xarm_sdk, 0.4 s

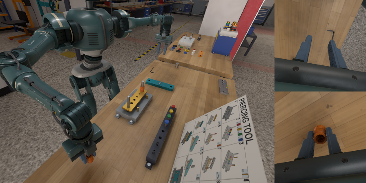R 561 -397 65, 0 -1 -100, 0 100 -1, 25. L 338 347 203, 0 0 -100, -96 -26 0, 35. Base. Camera 829 -471 549, -51 61 -61, 73 68 6
right.set_servo_cartesian([561.4, -396.7, 64.8, -179.2, 0.2, -179.9])
right.set_gripper_position(195)
left.set_servo_cartesian([337.9, 346.6, 203.5, 179.8, 0.2, -74.7])
left.set_gripper_position(272)
base.move(0.0, 0.0, 0.0)

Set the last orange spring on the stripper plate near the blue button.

right.set_servo_cartesian([535.3, -313.6, 110.2, -179.6, -0.1, -179.9])
right.set_gripper_position(118)
left.set_servo_cartesian([337.9, 346.8, 203.5, 179.8, 0.2, -74.7])
base.move(0.1, -0.1, 0.0)
